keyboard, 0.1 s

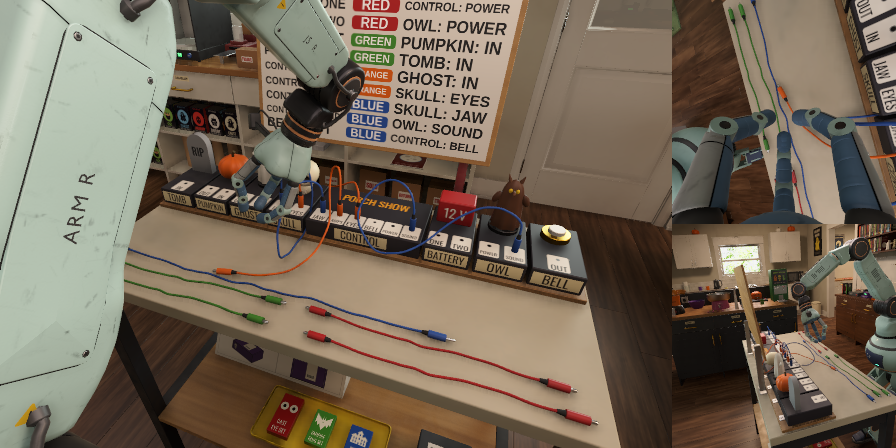R -138 351 565, -52 86 -1, 81 50 31, 23, tips 0 -19 146, 17 10 146, -17 10 146. Base. Camera 491, 0 56 83, 100 0 0

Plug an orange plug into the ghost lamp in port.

> a7 f12 s5 k2 e4 j3
